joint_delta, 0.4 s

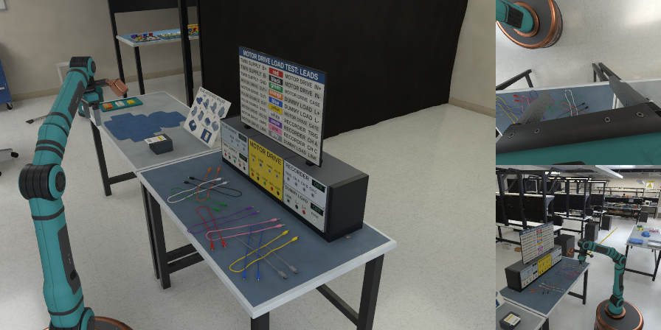R joints -49 2 65 0 113 49, 422 419 444, 0 0 -100, 0 100 0, 110. Camera -125 -1305 1070, 56 69 -46, 77 -64 -2

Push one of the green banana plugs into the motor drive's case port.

R516492521485471484500
